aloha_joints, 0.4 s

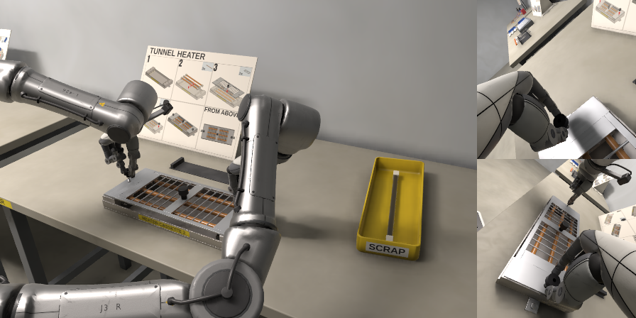R joints 54 69 -18 86 111 -99 -47, 621 -422 68, 0 0 -100, 18 98 0, 9, tips 16 33 134, 17 67 135, 7 48 68, -11 46 60. L joints 127 10 -111 71 120 -97 148, 641 -67 68, 0 0 -100, -18 -98 0, 9, tips 16 -32 134, 17 -67 135, 7 -48 68, -11 -46 60. Torso joints 526. Base. Camera -97 -836 605, 76 46 -46, 48 -87 -6
[2.214, 0.177, -1.935, 1.237, 2.099, -1.698, 2.591, 0.09, 0.016, -0.032, 0.134, 0.017, -0.067, 0.135, 0.007, -0.048, 0.068, -0.011, -0.046, 0.060, 0.942, 1.209, -0.307, 1.498, 1.938, -1.736, -0.824, 0.09, 0.016, 0.033, 0.134, 0.017, 0.067, 0.135, 0.007, 0.048, 0.068, -0.011, 0.046, 0.060, 0.526, 0.000, 0.000, 0.000]

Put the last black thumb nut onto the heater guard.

[2.215, 0.180, -1.936, 1.249, 2.097, -1.692, 2.596, 0.00, 0.016, -0.038, 0.133, 0.018, -0.061, 0.133, 0.007, -0.048, 0.068, -0.011, -0.046, 0.060, 0.942, 1.210, -0.307, 1.497, 1.937, -1.736, -0.821, 0.00, 0.018, 0.050, 0.129, 0.020, 0.051, 0.130, 0.007, 0.048, 0.068, -0.011, 0.046, 0.060, 0.526, 0.000, 0.000, 0.000]
